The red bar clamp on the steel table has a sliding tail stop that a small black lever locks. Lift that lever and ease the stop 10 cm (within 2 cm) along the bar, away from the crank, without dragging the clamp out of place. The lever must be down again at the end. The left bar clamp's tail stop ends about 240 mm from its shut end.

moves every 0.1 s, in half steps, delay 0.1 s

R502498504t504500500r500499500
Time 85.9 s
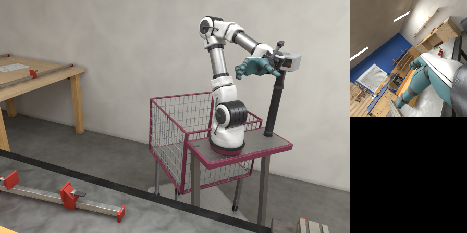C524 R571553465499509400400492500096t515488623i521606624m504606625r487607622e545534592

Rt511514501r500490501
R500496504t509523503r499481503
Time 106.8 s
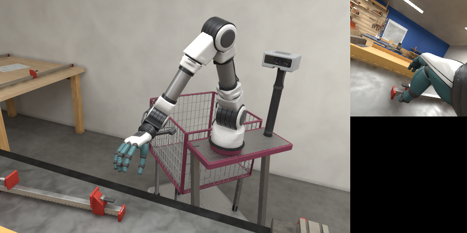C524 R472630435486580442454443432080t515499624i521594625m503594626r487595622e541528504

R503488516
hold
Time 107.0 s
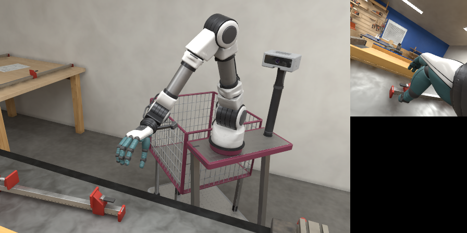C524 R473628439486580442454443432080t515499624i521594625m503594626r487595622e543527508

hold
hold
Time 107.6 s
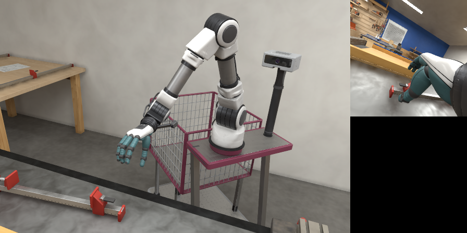C524 R473628439486580442454443432080t515499624i521594625m503594626r487595622e543526508

hold
hold
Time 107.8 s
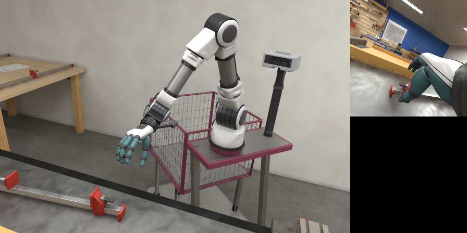C524 R473628439486580442454443432080t515499624i521594625m503594626r487595622e543526508

done
